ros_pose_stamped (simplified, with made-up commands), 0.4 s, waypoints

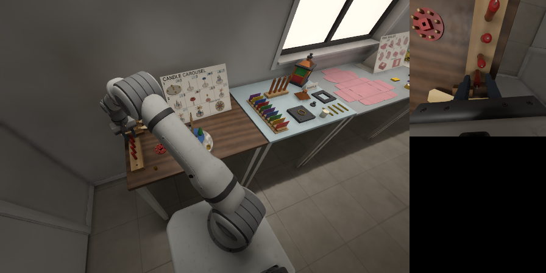R 634 313 74, 0 0 -100, -28 96 0, 30. Base. Camera -5 123 728, 59 -22 -78, -36 -93 0
pose: {position: {x: 0.6338, y: 0.3128, z: 0.0735}, orientation: {x: 0.141, y: -0.990, z: 0.001, w: 0.001}}
gripper: {position: 0.0304}
base: {forward: 0.0000, left: 0.0000, turn_left: 0.000}

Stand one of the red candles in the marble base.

pose: {position: {x: 0.6333, y: 0.3128, z: 0.0740}, orientation: {x: 0.137, y: -0.991, z: 0.000, w: 0.000}}
gripper: {position: 0.0094}
base: {forward: -0.0002, left: 0.0000, turn_left: 0.000}
